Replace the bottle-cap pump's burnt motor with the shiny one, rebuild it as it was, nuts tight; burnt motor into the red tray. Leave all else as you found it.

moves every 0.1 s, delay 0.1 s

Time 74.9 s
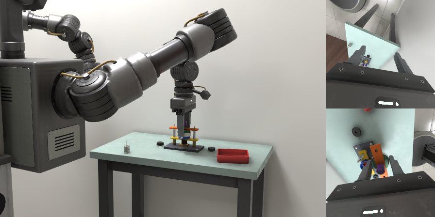C510 R518584587500600500460500408047e538496531 L440556644537592485537500593081e351481637

R499526485 L524508488515540479500
R499523495 L523508488517539478494
R500517499 L523507488519539478500
R500510500 L523507487521538477495e503513507
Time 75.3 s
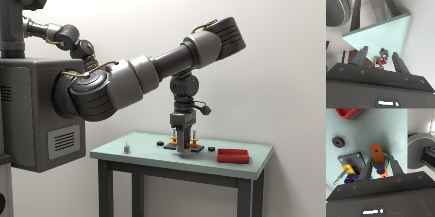C510 R518595581500600500460500408047e541502530 L450559638553582478577464552069e351488641

R500504500 L524507487523536476500e505512506
L524506487524534476494
L523506487525532475500
L523507487527531474494
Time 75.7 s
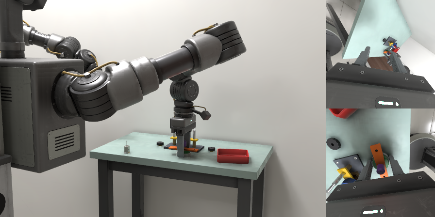C510 R518596581500600500460500408047e541503531 L460562633567569473570429491058e354494644

L523507488528529474500e511517507
L523506488529527474495e512520507
L523506488531525473500
L523506488532524472494
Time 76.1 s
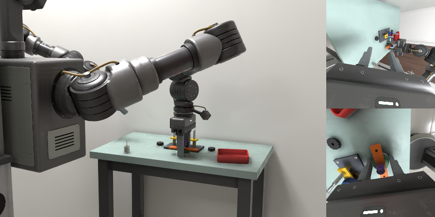C510 R518596581500600500460500408047e541503531 L470565627578554468526426438047e359502647

L523506488533522472500e510533509
L522506487534520471494e513532507
L520506489532516473500
L518505489530513475500
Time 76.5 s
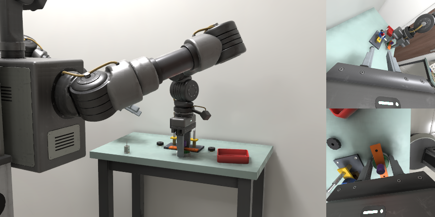C510 R518596582500600500460500408047e541503531 L480568622586536464477465409035e365514650

L513504492522509482500e510522502
L508502496514505489500e502520503
L503500498507502494500e500512502
hold
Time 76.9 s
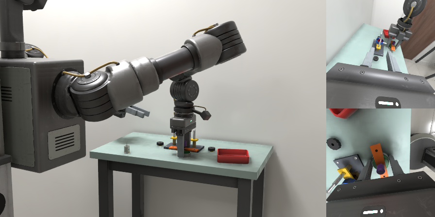C510 R518596582500600500460500408047e541503531 L485569619589526463462499408035e367522651

hold
hold
R500500500500500500512
L500500500
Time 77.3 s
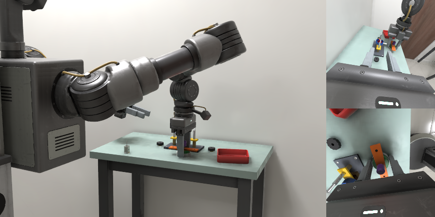C510 R518596582500600500460500408050e541503531 L485569619589526463462500408035e367522651

L500500500
hold
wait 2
R499494500
R499486500
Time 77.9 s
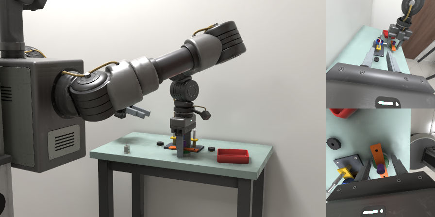C510 R518596581500600500460500408059e541502531 L485569619589526463462500408035e367522651

R500473500
R500462499500499500500
R500454501500496500500e491472489
R500453504500492500493e488471493
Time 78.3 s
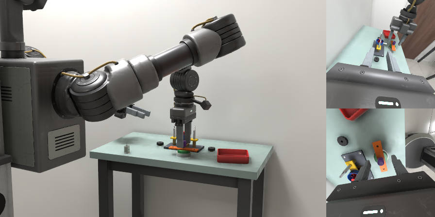C510 R518583582500600500461500408059e539494527 L485569619589526463462500408035e367522651

R500460511500481500500e486475500
R500471517500469500485e483478508
R502483521499461500500e482482514
R502490523500456500491e483487518
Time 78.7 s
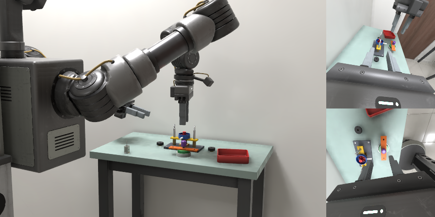C510 R518569586500600500487500401044e534486527 L485569619589526463462500408035e367522651

R502494524500454500500
R502494524500453500492 L501500499
R502496523500454500500 L505501498
R501500523501455500495 L511503495
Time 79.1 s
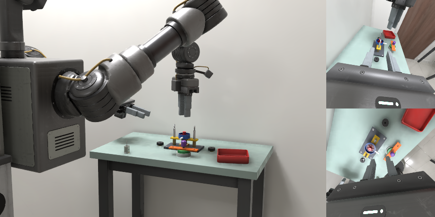C510 R519565597499600500559500419027e525481538 L486569619589526463462500408035e368522650

R501511519501463500500 L522506490
R502523514500472499500e501516517 L532509487
R502534508500484499500e507522513 L536510485
R501539503500494500500e512525509 L535510486
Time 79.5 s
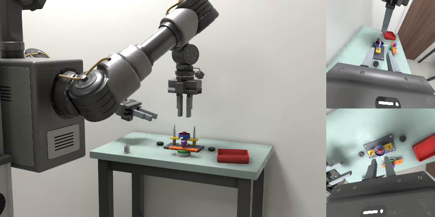C510 R519571605500600500591500458022e525487545 L496572615589526463462500408035e380527647

R500530501501498500500e512523505 L526507489
R499518500e509517502 L515503493500500500500
R499508499 L506501497
hold
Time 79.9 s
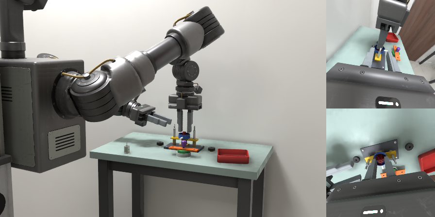C510 R520583605500600500592500460022e528494546 L506575611589526463461500408035e388529644

hold
hold
R500499500500500500477 L505501498
L511503495
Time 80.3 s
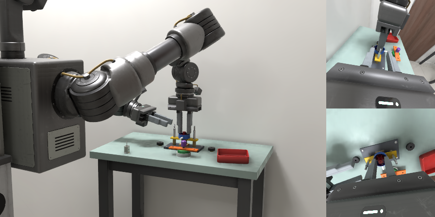C510 R519583605500600500592500460019e528494546 L507575610589526463462500408035e388530644

L519506491
L526507489
L527508489
R500500500 L522509490
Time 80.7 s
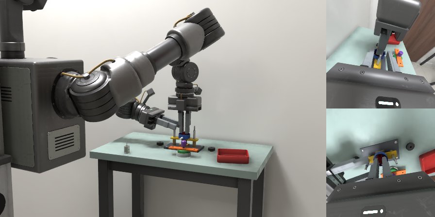C510 R520583605500600500592500460011e528494546 L517578606589526463461500408035e397534638

L512510494
L504511498
L500510501
L500510501
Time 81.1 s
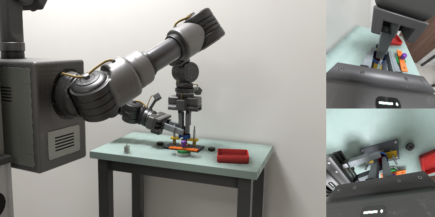C510 R520583605500600500592500460011e528494546 L520581605589525463462500408035e401538636

L499511500
hold
hold
hold
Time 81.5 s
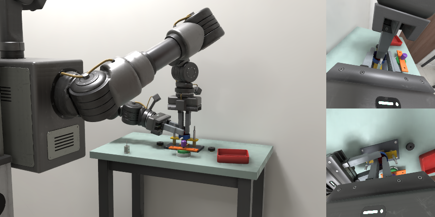C510 R519583605501600501592500460011e528494546 L520581605590523463462500408035e400539636

R500496500
R500493500
R500488501
R500485501
R500484500
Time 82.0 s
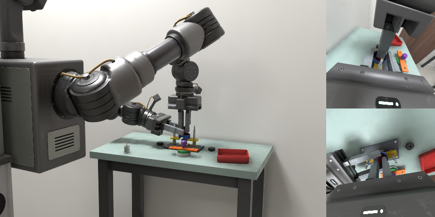C510 R519581605500600500592500460011e528492546 L521581605590523463462500408035e400539636

R501486500 L499510500
R502487501 L500505500e502491499
R501483501 L499500501
R501475501499502500500 L496493502
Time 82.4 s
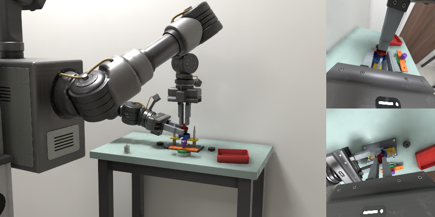C510 R519574605500600501592500460011e526488544 L520581605590524463462500408035e401537636

R500469502499506500500 L490487504
R501476505500516500500 L478485509
R503488509500526500500e491494506 L467488514
R505502513500536500500e492500511 L460489517
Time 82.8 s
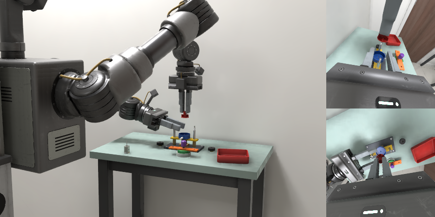C510 R520563607500600500584500445011e522484545 L514576607589526463462500408035e393531641

R506508516500543500500e495508515 L455488519500500500509
R506510516500546500500e497513516 L453488519
R507510516500548500500e495511516 L453487519500501500522
R507510516500548500500e494512516 L454487519
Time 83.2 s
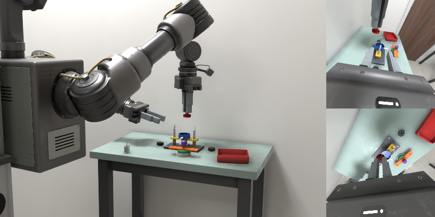C510 R523566613500600500534500406011e520488552 L495571615589526464462500407051e374524649

R506512516500546500500e495514516 L454487519500500500513
R505519514500539499500e499518514 L457489517
R504528511500532499500e503522512 L461490516
R503537506501519500500 L473493511
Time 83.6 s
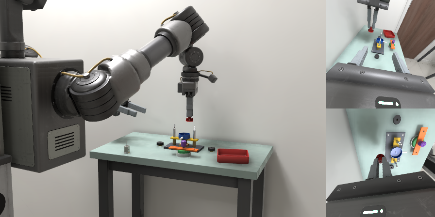C510 R525573620500600500472500404011e519495559 L475566623590526464462500407070e355518652

R502542503501508500500 L484496506
R501536501 L493498503
R500526499
R500516499
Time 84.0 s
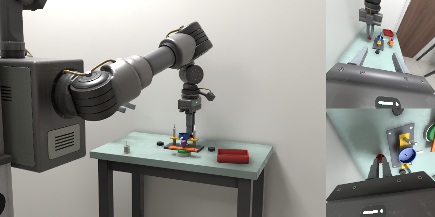C510 R526589621500600500460500408011e523505560 L469565626589526464462500407070e350518652

R500510500
R500505500
hold
hold
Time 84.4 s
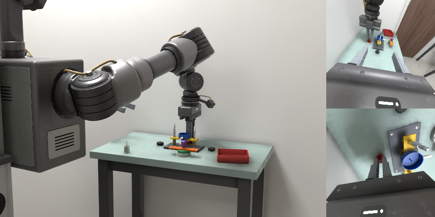C510 R526593621500600500460500408011e523507561 L469565626589526463462500407070e350518653

R500500500500500500512
hold
hold
hold
